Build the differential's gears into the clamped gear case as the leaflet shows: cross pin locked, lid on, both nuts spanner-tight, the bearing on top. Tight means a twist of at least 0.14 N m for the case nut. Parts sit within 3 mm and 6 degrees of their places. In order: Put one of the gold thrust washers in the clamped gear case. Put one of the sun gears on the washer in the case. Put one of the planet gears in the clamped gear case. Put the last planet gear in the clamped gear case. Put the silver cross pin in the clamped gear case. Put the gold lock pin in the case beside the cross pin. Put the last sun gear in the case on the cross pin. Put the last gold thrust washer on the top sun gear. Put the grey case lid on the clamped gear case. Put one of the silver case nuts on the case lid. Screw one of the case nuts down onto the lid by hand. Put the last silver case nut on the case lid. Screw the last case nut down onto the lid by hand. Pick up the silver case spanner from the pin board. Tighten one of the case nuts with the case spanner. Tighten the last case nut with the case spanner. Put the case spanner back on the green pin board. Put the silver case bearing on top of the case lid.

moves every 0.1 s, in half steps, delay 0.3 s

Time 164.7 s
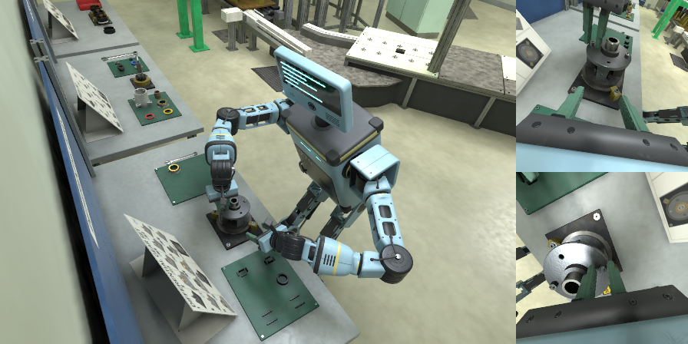C544 R479753460500600501411501454021e479702537 L511754439447551568578499562064e617723387

R500500500500392500500
R500502500500394500500
R500502500500394500500
R500500500500392500500
R500498498500392500500
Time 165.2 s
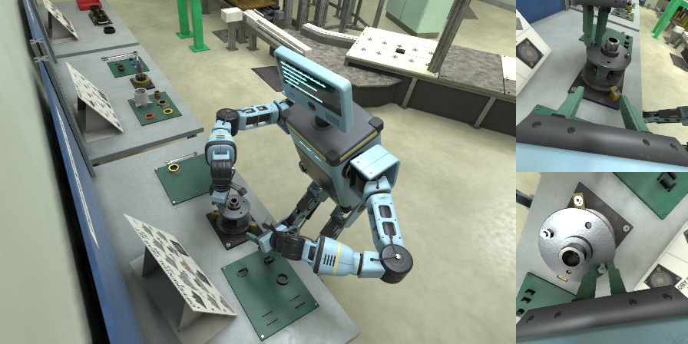C544 R479753460500600501491501400021e479704537 L511754439447551568578499562064e617723387

R500500498502392500500
R500500500502400500500
R500500500500438500500
R498500500500478500500
hold
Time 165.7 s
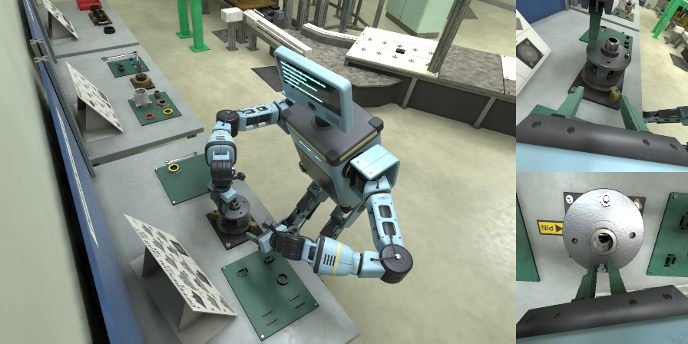C544 R479754460500600502579501439021e479705536 L511754439447551568578499562064e617723387

hold
hold
R500500502500500500479
hold
R500500500
hold
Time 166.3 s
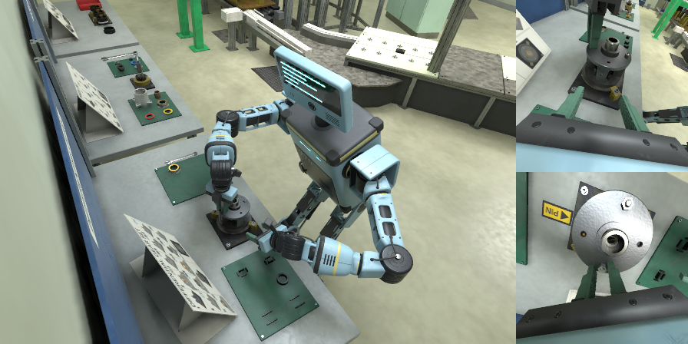C544 R479754460500600502589501455021e479705536 L511754439447551568578499562064e617723387

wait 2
R500500500500544500500e500490502
R500500500500590500500
R500500500500608500500
R500500500500608500500
R500500500500608500500
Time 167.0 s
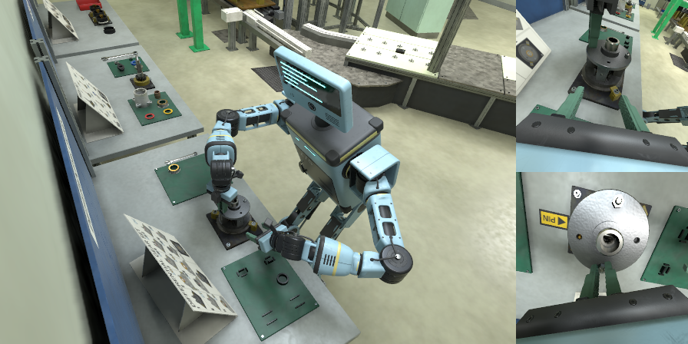C544 R479754460500600501577501436012e479704536 L511754439447551568578499562064e617723387

R500500500500606502500
R500500500500606502500
R500500500500608500500
R500500500500608500500
R500500500500608500500
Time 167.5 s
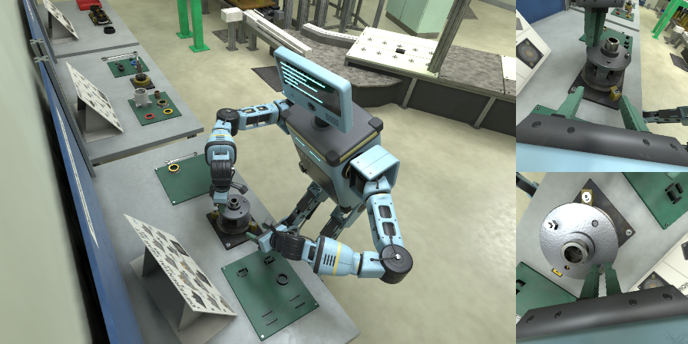C544 R479754460500600502487501401012e479703536 L511754439447551568578499562064e617723387

R500500500500608500500
R500500500500606500500
R500500498500606502500e502490502
R500500498500608502500
R500500498500608500500
